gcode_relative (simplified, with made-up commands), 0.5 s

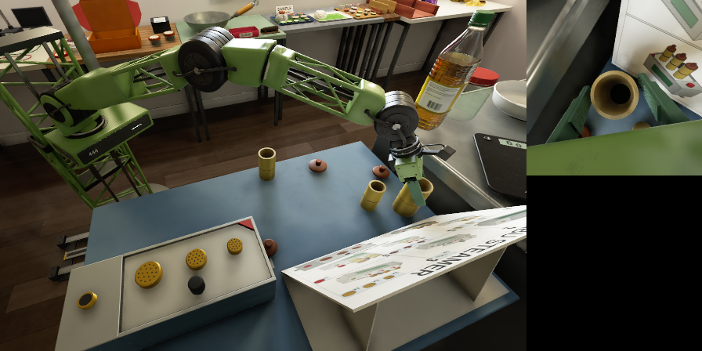R 1277 258 1003, 57 6 -82, 11 -99 0, 77. Base. Camera 1141 -322 1508, -37 58 -72, 85 53 -1

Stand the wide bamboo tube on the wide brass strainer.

G91 G1 X0.5 Y0.0 Z-1.1 A0.0 B0.0 C0.0 S36.5
